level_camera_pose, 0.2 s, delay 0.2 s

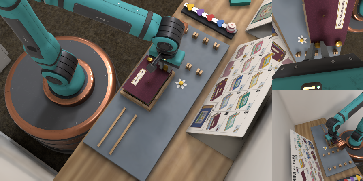R 51 1045 508, 0 100 0, -90 0 43, 20. Base. Camera 1140, -5 93 37, 100 5 0
R513761377500600500410500543020 B500500500

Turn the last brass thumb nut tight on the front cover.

R513761377500600500477500597000
